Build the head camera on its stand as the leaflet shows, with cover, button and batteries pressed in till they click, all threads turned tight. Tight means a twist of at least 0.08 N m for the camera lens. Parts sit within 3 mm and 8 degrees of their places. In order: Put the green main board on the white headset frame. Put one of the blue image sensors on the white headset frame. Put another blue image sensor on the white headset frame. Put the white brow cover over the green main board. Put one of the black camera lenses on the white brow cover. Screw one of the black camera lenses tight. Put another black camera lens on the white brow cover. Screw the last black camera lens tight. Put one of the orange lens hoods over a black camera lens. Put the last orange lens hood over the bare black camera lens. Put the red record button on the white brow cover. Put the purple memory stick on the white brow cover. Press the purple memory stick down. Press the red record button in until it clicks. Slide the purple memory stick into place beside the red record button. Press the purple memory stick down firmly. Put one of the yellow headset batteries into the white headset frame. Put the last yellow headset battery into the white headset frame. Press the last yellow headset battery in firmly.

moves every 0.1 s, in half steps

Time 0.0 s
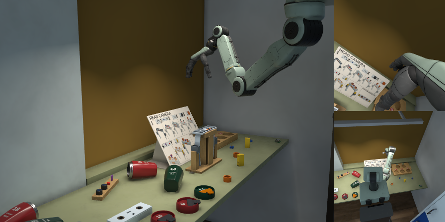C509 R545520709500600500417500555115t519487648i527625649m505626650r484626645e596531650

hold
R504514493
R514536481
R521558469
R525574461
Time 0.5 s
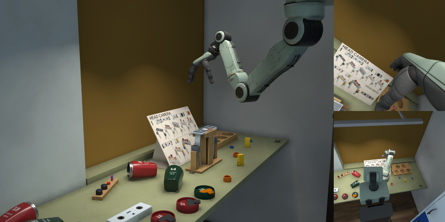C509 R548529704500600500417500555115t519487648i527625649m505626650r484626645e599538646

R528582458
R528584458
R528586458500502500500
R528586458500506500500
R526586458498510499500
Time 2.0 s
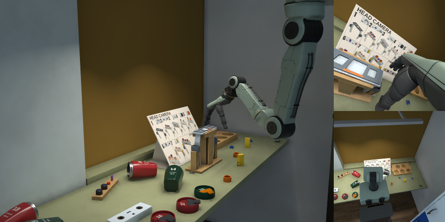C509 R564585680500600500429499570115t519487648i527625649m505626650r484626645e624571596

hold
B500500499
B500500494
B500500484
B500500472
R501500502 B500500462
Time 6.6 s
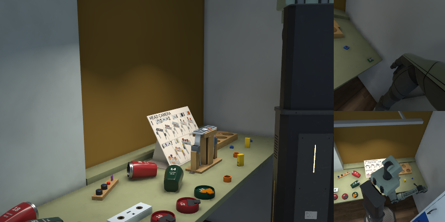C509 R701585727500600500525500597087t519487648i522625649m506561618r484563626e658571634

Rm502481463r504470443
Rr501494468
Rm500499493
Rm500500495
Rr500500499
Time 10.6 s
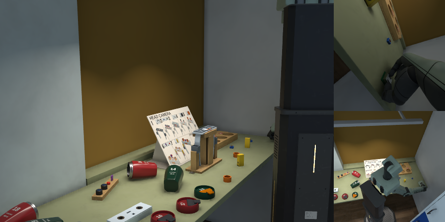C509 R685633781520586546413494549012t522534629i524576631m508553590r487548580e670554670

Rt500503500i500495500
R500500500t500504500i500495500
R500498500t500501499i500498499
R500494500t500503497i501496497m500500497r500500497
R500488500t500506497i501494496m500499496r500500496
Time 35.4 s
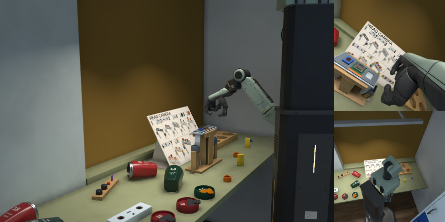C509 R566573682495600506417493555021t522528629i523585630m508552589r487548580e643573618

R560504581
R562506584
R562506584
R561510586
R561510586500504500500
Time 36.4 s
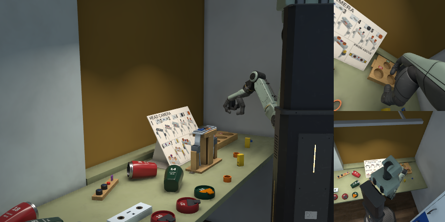C509 R601580728496600505430494571021t522528629i523585630m508552589r487548580e641571636

R562522584501530498500
R560526583501532498500
R560528583501532498500
R558532581500532500500
R558536581502534501500
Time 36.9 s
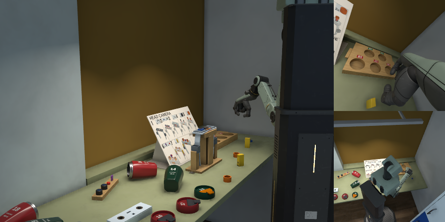C509 R618588751497600504453495588021t522528629i523585630m508552589r487548580e643569646

R556540580502534499500
R555544578502534499500
R554550575502532499500
R548560572502530499500
R546570565502530499500
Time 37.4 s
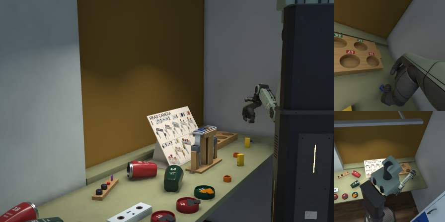C509 R634602772499600504481495598021t522528629i523585630m508552589r487548580e645565656

R540576557502530499500
R529582545504528499500
R518584532504524499500
R510574517502518499500
R500560506502510499500
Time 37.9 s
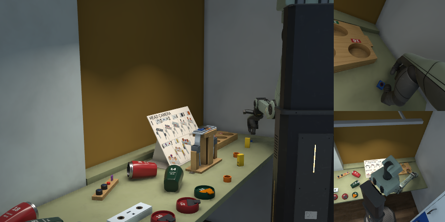C509 R641623782500600505503495600021t522528629i523585630m508552589r487548580e645562662

R496540501502506499500
R496518499
hold
hold
R498506499
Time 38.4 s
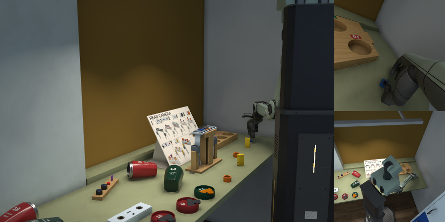C509 R641627782500600506505494600021t522528629i523585630m508552589r487548580e645562662

R500516500
R500522500
R500522500502502501500
R500520500
R500516500t500502500i500498500
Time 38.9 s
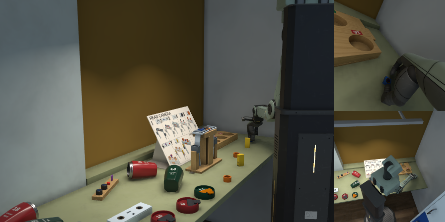C509 R641632782500600506505494600021t522528629i523585630m508552589r487548580e645562663

R500512500t500505500i500495500
R500508500
R500504500i500495500
R500502500i500495500
Rt500501500i500495500
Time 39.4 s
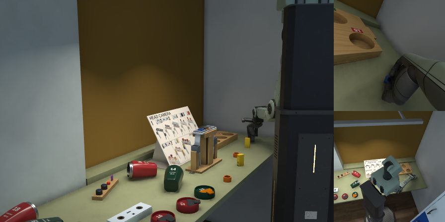C509 R641634782500600506505494600012t522533629i523577631m508552589r487548580e645562663

Rt500502500i500495500
Rt500503500i500495500
Rt500504500i500498500
R500496500t500501499i500498499
R500492500t501504497i501496497m500500497r500500497
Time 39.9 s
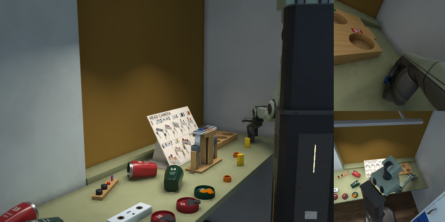C509 R641634782500600507505493600009t522535629i524574631m508552589r487548580e645562663

R500484500i501495497m500500496r500500496
R500478500t501505498i501495497m500500496
R500470500t500506498i501492497m500500496r500500496
R500470500m500500496
R500480500t500507497m500500496r500500497
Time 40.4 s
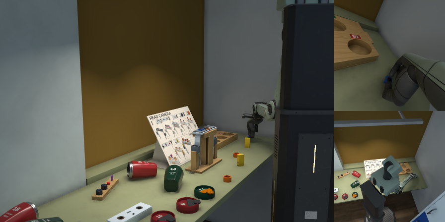C509 R641627782500600507505493600008t523536629i524573631m508552582r487548573e645562662

Rm500500496r500501497
hold
Rm500500497r500501497
R499496498
R488480484m500501498r500501498
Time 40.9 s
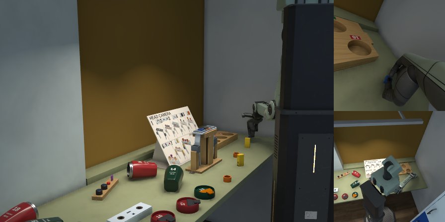C509 R640626781500600506506494600008t522536629i524574631m508553577r486550569e645562662

R474462466
R457452444m500501499r500502499
R445452429
R441456421
R439460421
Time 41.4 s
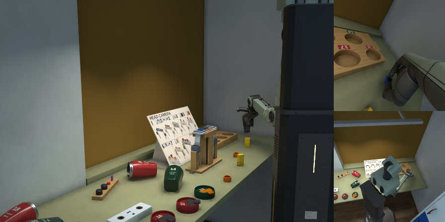C509 R627613764500600507506493600009t522536629i524574631m508554576r486552568e642569646

R437462420
R438462418
R438462418
R436464418498498499500
R436466418498490499500
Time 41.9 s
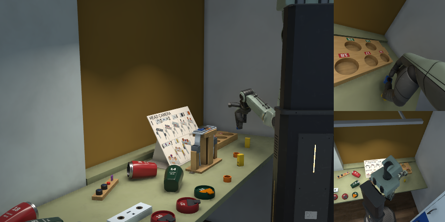C509 R610603741501600508504492600009t522536629i524574631m508554576r486552568e640572630

R436466418498484501500
R438466418498476501500
R438466418498468499500
R438468418498462499500
R438470418498460501500
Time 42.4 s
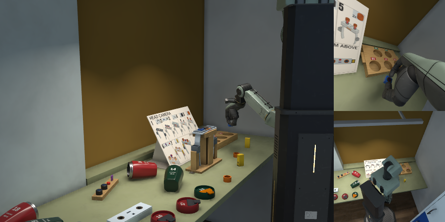C509 R593593719499600507477493597009t522536629i524574631m508554576r486552568e643573619

R437470420498462501500
R439472423499462502500
R441472423499460502500
R441474423499460502500
R441474423499460502500
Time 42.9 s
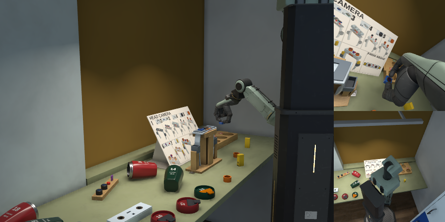C509 R576586697496600508444492583009t522536629i524574631m508554576r486552568e647574613

R439474421502460501500
R438474418502462501500
R436478416499464502500
R437482420499466502500
R445490429501470502500
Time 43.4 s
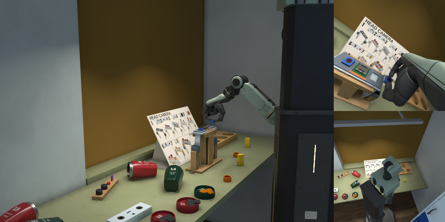C509 R560580676494599508421490560009t522536629i524574631m508554576r486552568e648573614

R460506449499480502500
R477520471499488502500
R489516487
hold
hold
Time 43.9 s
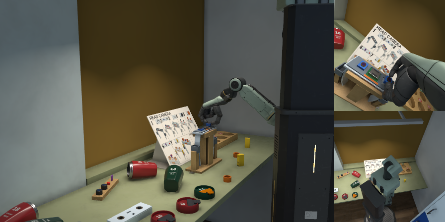C509 R555582670492599508416489554009t522536629i524574631m508554576r486552568e649573613

hold
R498504499487498501500
R498506499477498500500
R498506501482500499500
R498506501490500499500t500507497i502491496
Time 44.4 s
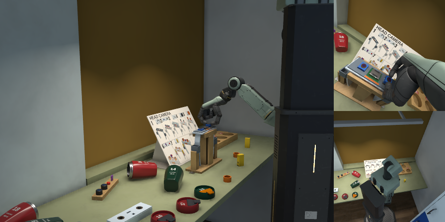C509 R555584669492600496416495554009t522536629i524573631m508554576r486552568e646574615

R500506500
R502504501498500499500
R501502502
R499502504502500501500
R498504501508500502500
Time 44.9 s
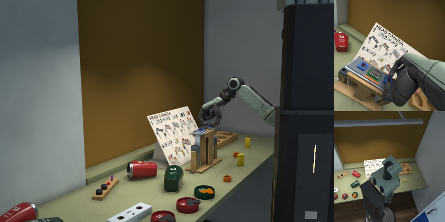C509 R555585670492600496416496554009t523535630i524573631m508554576r486552568e646574615

R499502498514500502500
R501504498516500502500
R501504498515500504500
R501504498510500503500
hold
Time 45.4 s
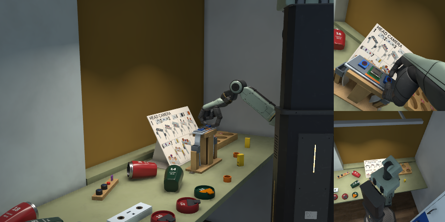C509 R555585670490599507416487553009t523535629i524573631m508554576r486552568e651573611

hold
R500506500t500513494i502487493m500500501
R500510500t501520490i503481489r500499501
R500514500t502522489i504480488
R498518499m500500499r500500499
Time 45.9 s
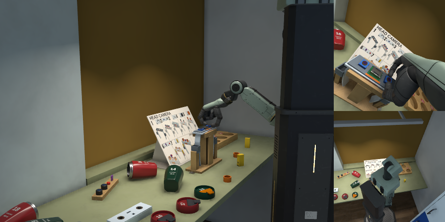C509 R555585669489599507416487553009t522535629i525573631m508554577r487551569e652573611

R498522499
R499522502
hold
hold
R499516502
